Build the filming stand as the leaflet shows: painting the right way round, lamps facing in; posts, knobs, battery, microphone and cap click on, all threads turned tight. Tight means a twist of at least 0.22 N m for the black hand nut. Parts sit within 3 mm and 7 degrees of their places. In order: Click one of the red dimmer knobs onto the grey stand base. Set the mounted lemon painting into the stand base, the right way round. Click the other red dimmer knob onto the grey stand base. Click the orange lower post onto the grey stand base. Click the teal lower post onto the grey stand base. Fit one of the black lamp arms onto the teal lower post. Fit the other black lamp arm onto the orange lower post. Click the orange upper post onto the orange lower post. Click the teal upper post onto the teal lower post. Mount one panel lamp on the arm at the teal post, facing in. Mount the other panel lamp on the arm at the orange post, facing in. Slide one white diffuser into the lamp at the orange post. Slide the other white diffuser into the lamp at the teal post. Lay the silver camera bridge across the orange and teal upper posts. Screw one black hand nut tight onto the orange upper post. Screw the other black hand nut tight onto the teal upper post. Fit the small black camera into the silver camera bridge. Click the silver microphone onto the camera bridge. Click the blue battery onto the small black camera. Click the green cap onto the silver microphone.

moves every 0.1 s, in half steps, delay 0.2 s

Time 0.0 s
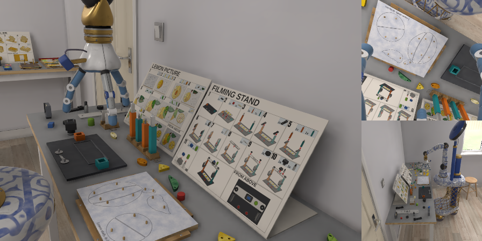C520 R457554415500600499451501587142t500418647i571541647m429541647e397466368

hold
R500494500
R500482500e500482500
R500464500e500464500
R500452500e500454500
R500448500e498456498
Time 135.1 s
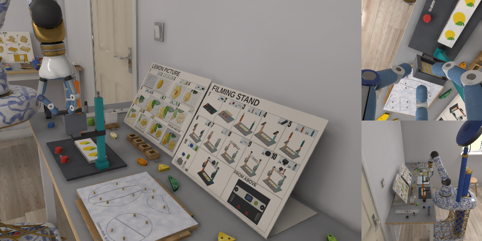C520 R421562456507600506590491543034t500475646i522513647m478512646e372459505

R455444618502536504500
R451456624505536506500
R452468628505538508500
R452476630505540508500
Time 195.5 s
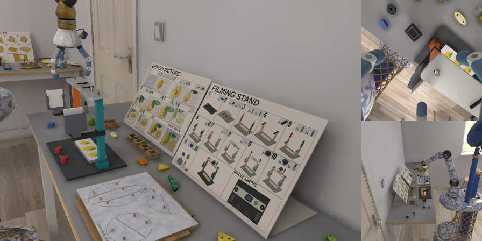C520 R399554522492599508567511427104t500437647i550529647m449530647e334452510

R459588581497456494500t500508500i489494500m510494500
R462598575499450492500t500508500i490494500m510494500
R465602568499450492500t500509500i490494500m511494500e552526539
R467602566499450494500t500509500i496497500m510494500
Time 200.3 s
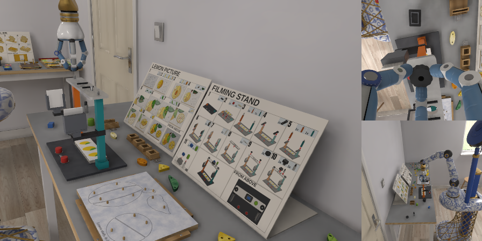C520 R408548515500600501599500487028t500477646i519511646m481510646e335452507

hold
R500502500m514495494
R500506500
R500510502
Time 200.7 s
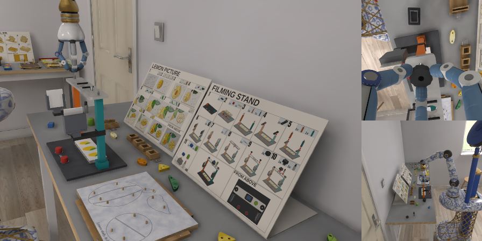C520 R408548515500600500599500487028t500477646i519511646m481511646e335452507

R500510502
R500510500
R498508500
R498506500
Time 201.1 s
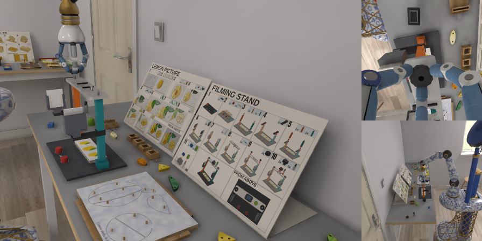C520 R408550516500600500599500487028t500477646i519511646m481511646e336452507

R500506500
R500506500
R500508500
R500506500
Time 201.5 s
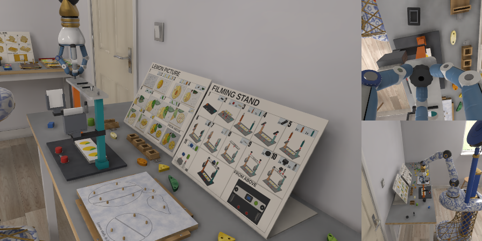C520 R408552515500600500599500487028t500477646i519511646m481511646e337453507

R500504500
R500504500
hold
hold
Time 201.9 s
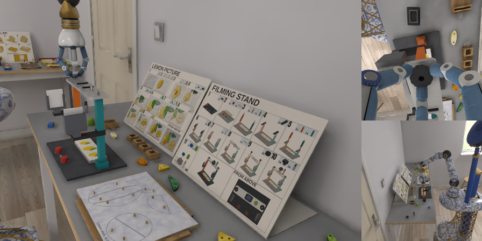C520 R408553515500600500599500487028t500477646i519511646m481511646e337453507

R500500500500500502500t500505498i494495497m507497497
Rt500499500i499500500m501500500
Ri501500500m499500500
Rt500498500i501501500m499501500
Rt500498500i502501500m498501500
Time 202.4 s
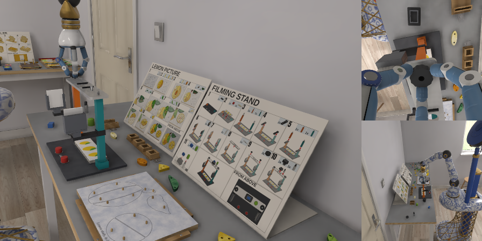C520 R408553515499600500599501487031t500476646i520512647m480512646e338453507

Rt500497500i502501500m498501500
Rt500496500i505503500m495503500
R500500500m496502500
hold
Rt500499500
hold
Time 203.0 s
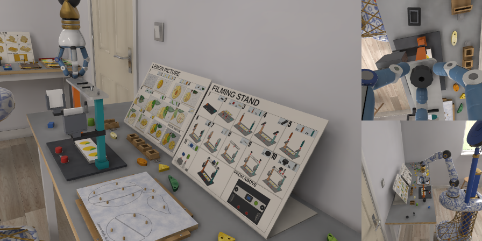C520 R408553516499600500599501487042t500471646i525515647m475514646e338453507

hold
R500498500500474498500
R500496500500430498500
R498494500500398498500
R500496500500390498500
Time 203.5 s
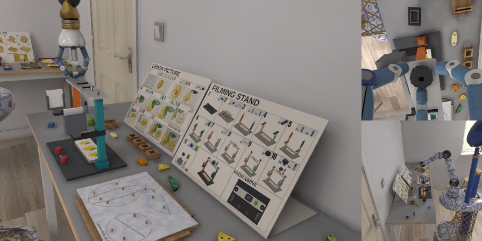C520 R408553516500600500600500501043t500470646i526515647m475515646e337453507

R500498500500386498500
R500500500500386500500
R500500500498386500500
R500500500500386500500
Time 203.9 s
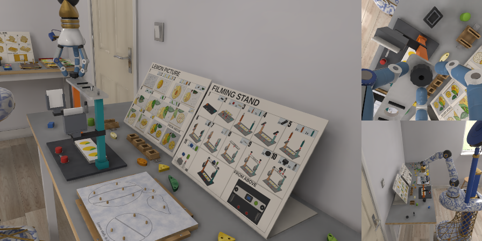C520 R408552516500600500568500573043t500470646i526515647m475515646e337453505

R500500502500386500500
R500500502500388498500
R500500500500388498500
R498498500500388500500
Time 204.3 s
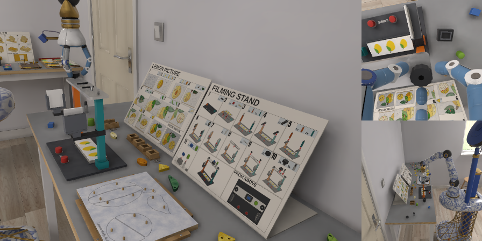C520 R408552516500600500491500600043t500470646i526515647m475515646e338453504

R498498500500386500500
R500500500500386498500
R500500500500386498500
R500500500500388500500
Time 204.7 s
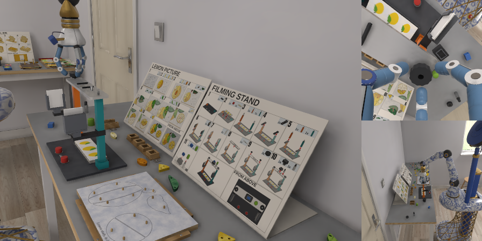C520 R408552516500600500421500561043t500470646i526515647m475515646e337453502

R500500500500412500500
R500500500500454500500
hold
hold
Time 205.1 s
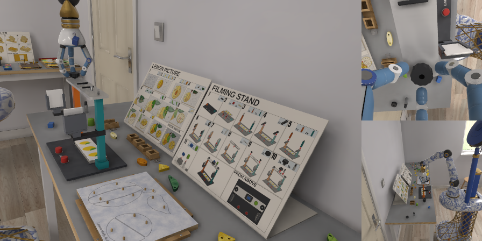C520 R408552516500600499400500495043t500470646i526515647m475515646e338453501

hold
R500500496t500504500i496497500m504498500
R502502496
Rt500504500
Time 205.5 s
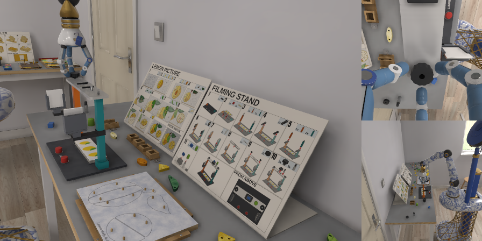C520 R408552516500600499400500494042t500471646i525515647m475514646e338453501

R502500500500508500500t500504500i496498500m503498500
R500500500500546500500t500504500i496498500m503498500
R500500500500588500500t500504500i496498500m503498500
R500502500500610500500t500499500i498499500m499500500
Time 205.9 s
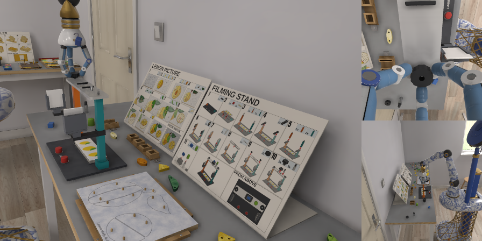C520 R408552515500600500400500507032t500476646i521512647m479512646e338453501

R498502500500614500500t500503499i494498498m504497498
R498502500500614502500t500507497i489495495m509493496
R500500500500616502500t500511495i486493493m514491493
R500500500500614500500
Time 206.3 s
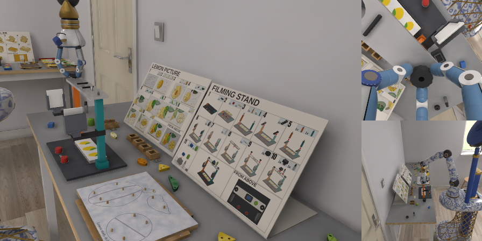C520 R408553515500600500437500578029t500477646i519510646m480512646e338453503

R500500500500614500500t500510496m512492494
R500500500500614502500
R500500500500614502500
R500498500500614500500m511491495
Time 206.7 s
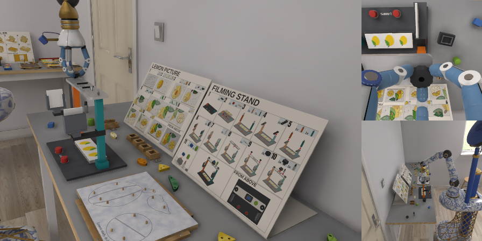C520 R408553515500600500516500599028t500478646i519510646m481512646e338453505

R500498500500612500500
R500500500500612500500
R500500500500614502500e500500500
R500500500500616502500
